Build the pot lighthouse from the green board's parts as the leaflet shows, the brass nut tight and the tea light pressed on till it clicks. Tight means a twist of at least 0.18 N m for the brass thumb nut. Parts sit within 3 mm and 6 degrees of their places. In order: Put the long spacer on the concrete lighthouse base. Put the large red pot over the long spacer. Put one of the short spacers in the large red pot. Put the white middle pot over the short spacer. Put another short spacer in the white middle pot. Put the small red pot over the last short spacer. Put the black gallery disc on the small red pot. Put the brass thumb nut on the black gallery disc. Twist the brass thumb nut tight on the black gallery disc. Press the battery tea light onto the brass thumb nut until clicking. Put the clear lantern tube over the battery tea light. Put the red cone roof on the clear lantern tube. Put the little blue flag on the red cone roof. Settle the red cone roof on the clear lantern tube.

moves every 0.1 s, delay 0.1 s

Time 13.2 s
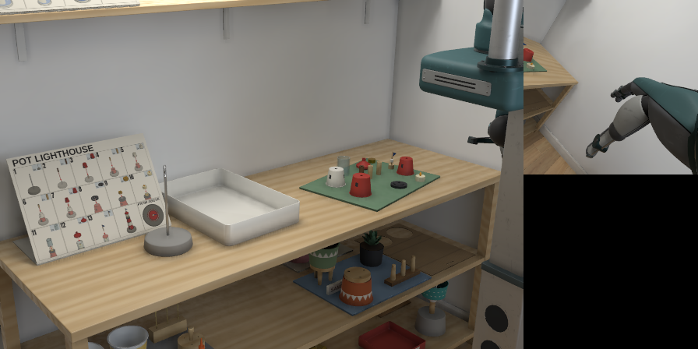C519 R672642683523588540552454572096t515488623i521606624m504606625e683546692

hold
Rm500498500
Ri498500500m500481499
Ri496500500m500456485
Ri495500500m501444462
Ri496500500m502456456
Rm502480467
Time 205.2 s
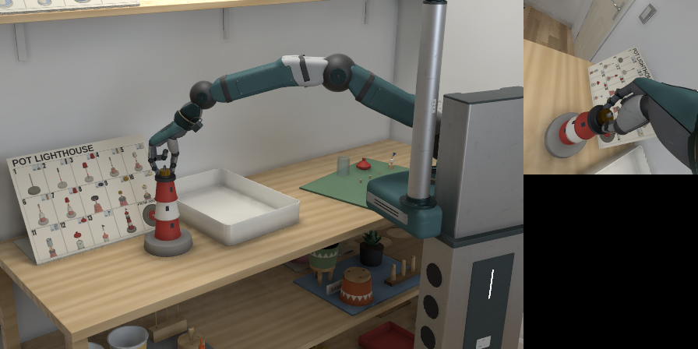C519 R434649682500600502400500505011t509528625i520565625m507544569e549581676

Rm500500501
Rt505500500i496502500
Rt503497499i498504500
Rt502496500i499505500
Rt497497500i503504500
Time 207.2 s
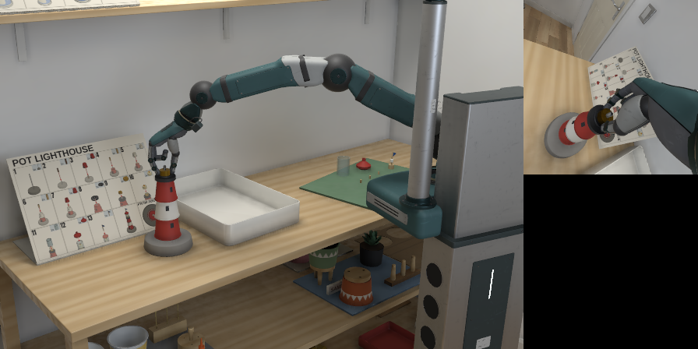C519 R434650682500600502400500505012t510528625i519565625m507544570e549581677

Rt509513496i497490497
Rt504498500i498503500
Rt503496500i498506500
Rt500496500i501505500
Rt493499500i507503500
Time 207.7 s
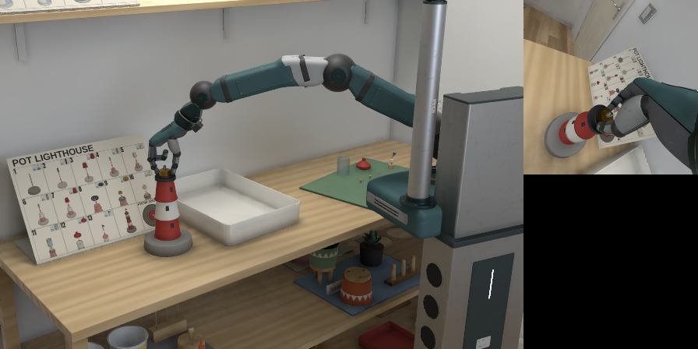C519 R434649682500600502400500505018t516524625i515570625m507544570e549581676

Rt485503500i514497500
Rt482508500i516493500
Rt488509499i512491500
Rt497510499i503491499
Rt506512500i496489498
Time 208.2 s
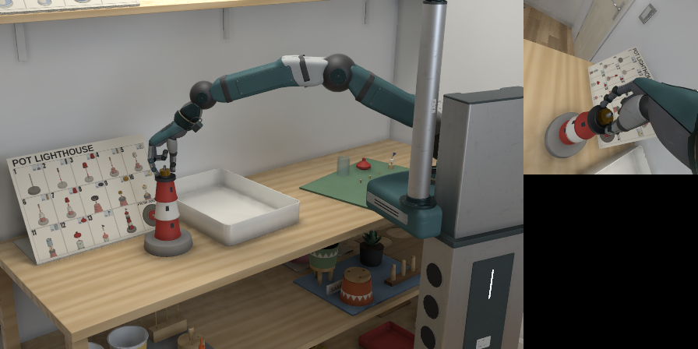C519 R434649682500600502400500505006t498532625i533563625m507544570e549581676

Rt510512500i493488497
Rt510508500i494492498
Rt511507500
Rt511507499i494493497
Rt512507498i493493496
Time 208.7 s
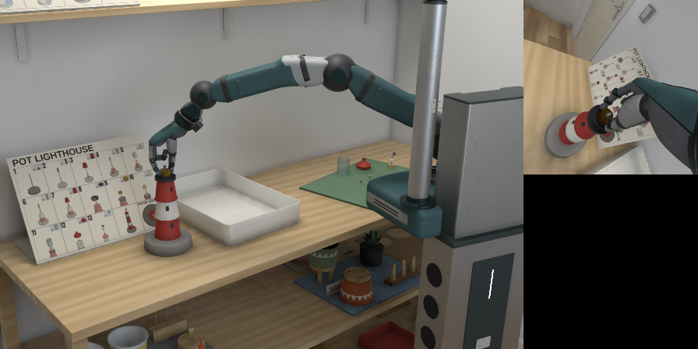C519 R434649682500600502400500505005t502532625i528561626m507544570e549581677

Rt513508498i493493497
Rt513509497i492493497
Rt513510497i493492497
Rt512512497i493491497
Rt511513497
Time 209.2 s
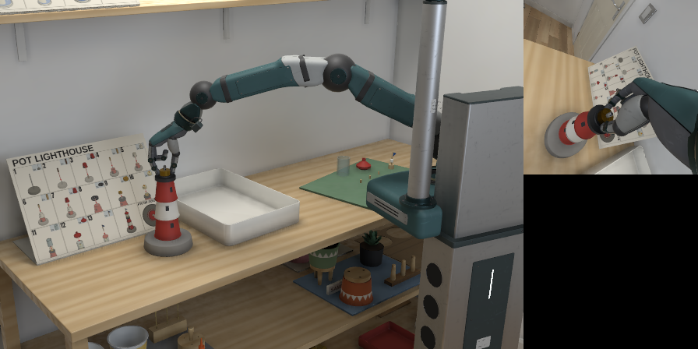C519 R434650682500600502400500505012t511527625i518565625m507544570e549581676

Rt506499500i497502500
Rt504497499i499505500
Rt503496500i500505500
Rt496498500i504504500
Rt488501500i511500500
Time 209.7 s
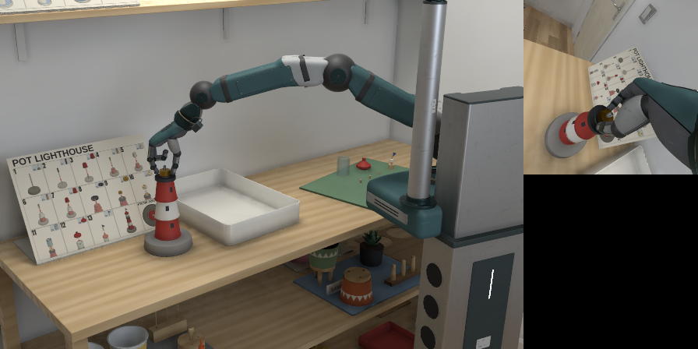C519 R434649682500600502400500505019t516523625i516571625m507544570e549581676

Rt482506500i516494500
Rt484509499i515492500
Rt493510499i507491499
Rt503512499i498490498
Rt509512499i493488497
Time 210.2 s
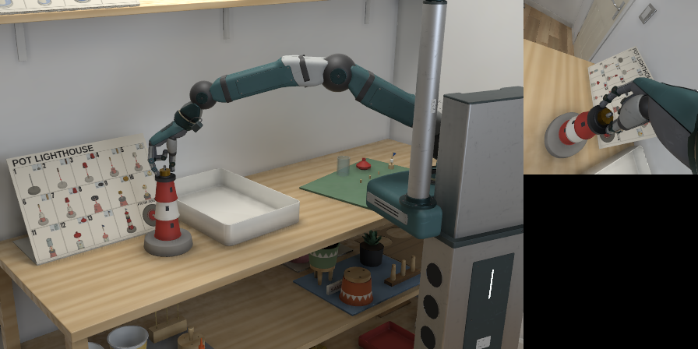C519 R434649682501600502400500505004t498533625i532561625m507544570e549581676

Rt512508500i494491498
Ri495492498
Rt511506500i494493498
Rt512507499i494493497
Rt513507498i493493497
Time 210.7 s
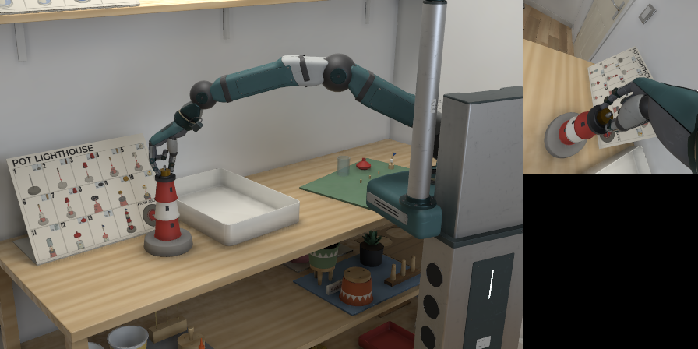C519 R434649682500600502400500505005t501533625i528561625m507544570e549581676

Rt514508498i492493497
Rt515509498i492492497
Rt515510498i493491497
Rt515511497
Rt511511497i498490497
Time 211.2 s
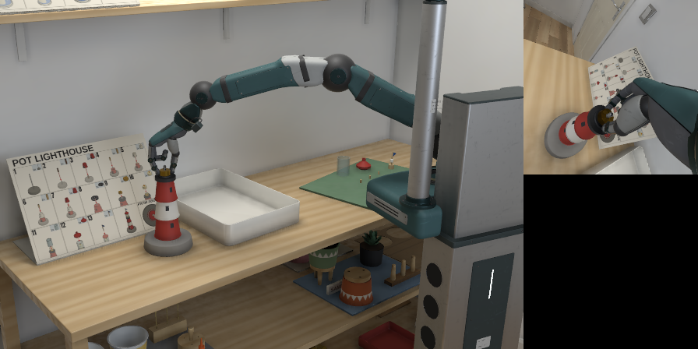C519 R434650682500600502400500505011t507528625i517565625m507544570e549581676

Rt510506499i499496499
Rt508499500i498504500
Rt507496500i498508500
hold
Rt503499500i500505500
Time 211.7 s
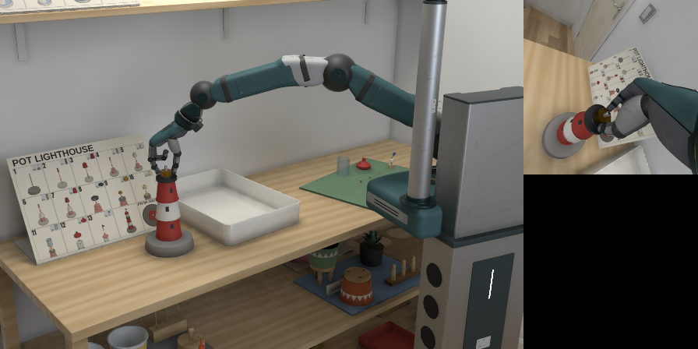C519 R434649682501600502400500505020t514522625i515570625m507544570e549581676

Rt501501500
Ri501500500
Rt500500499i500499500
Rm500500502
Rt500501499m500500504
Rm500500502
Rt500500501i500503501m499500502
